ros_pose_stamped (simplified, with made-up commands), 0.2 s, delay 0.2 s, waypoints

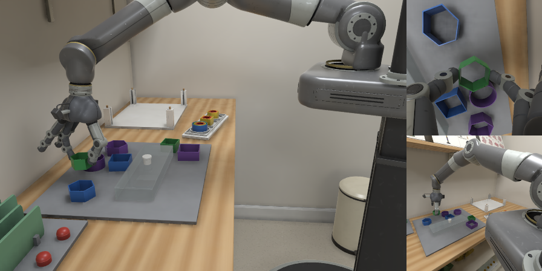R 708 374 87, 5 11 -99, 100 7 6, 50, tips 0 -38 176, 30 116 164, 0 35 178, -30 113 167. Camera -11 1010 472, 43 -83 -35, -89 -46 -1
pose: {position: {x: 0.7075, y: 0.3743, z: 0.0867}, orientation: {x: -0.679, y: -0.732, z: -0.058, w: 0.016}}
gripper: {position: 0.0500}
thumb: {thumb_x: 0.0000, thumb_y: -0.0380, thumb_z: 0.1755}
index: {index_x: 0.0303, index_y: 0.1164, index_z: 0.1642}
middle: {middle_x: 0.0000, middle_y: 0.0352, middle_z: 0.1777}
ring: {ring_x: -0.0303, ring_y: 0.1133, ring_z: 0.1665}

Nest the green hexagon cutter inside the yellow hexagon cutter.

pose: {position: {x: 0.6910, y: 0.2495, z: 0.1243}, orientation: {x: -0.679, y: -0.732, z: -0.056, w: 0.017}}
gripper: {position: 0.0350}
thumb: {thumb_x: 0.0000, thumb_y: -0.0342, thumb_z: 0.1747}
index: {index_x: 0.0303, index_y: 0.1102, index_z: 0.1685}
middle: {middle_x: 0.0000, middle_y: 0.0297, middle_z: 0.1769}
ring: {ring_x: -0.0303, ring_y: 0.1156, ring_z: 0.1645}
